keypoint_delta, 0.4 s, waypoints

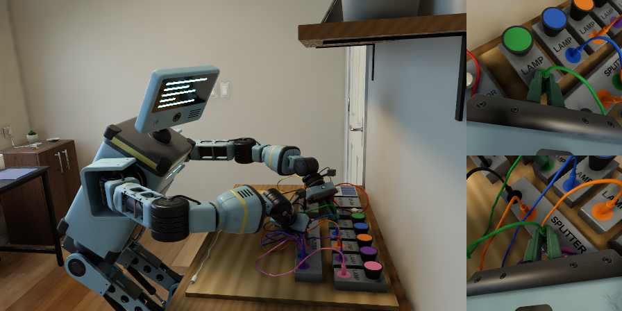R 191 565 1139, 45 72 52, 77 -2 -64, 11. L 322 566 1259, 35 73 -58, -86 1 -51, 11. Base. Camera 631, -1 25 97, 100 6 0

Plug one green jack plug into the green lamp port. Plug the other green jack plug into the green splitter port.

R503495504502506489486506503 L500498498509500506491501495 B500500500
